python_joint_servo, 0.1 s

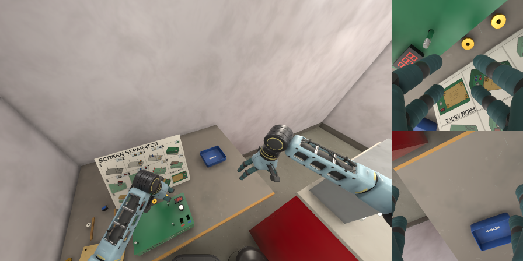R joints 47 61 -56 116 71 -94 -42, 418 -258 267, 0 0 -100, 0 100 0, 112, tips 19 -66 131, 19 66 131, -19 66 131, -19 -66 131. L joints -7 9 -17 114 7 -92 -89, 391 157 126, 19 -7 -98, 33 94 0, 30, tips 19 23 131, 19 -23 131, -19 -23 131, -19 23 131. Torso joints 929. Base. Head 0 43. Camera 136 -1 785, 73 0 -68, 0 -100 0
right.servo_j([0.824, 1.070, -0.974, 2.024, 1.234, -1.641, -0.736])
right.gripper.move(0.112)
right.move_thumb(0.019, -0.066, 0.131)
right.move_index(0.019, 0.066, 0.131)
right.move_middle(-0.019, 0.066, 0.131)
right.move_ring(-0.019, -0.066, 0.131)
left.servo_j([-0.131, 0.164, -0.298, 1.996, 0.119, -1.610, -1.556])
left.gripper.move(0.030)
left.move_thumb(0.019, 0.023, 0.131)
left.move_index(0.019, -0.023, 0.131)
left.move_middle(-0.019, -0.023, 0.131)
left.move_ring(-0.019, 0.023, 0.131)
torso.move(0.929)
base.move(0.000, 0.000, 0.000)
head.move(0.000, 0.751)

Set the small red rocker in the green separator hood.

left.servo_j([-0.178, 0.141, -0.233, 2.020, 0.064, -1.590, -1.438])
left.gripper.move(0.029)
left.move_ring(-0.019, 0.022, 0.131)
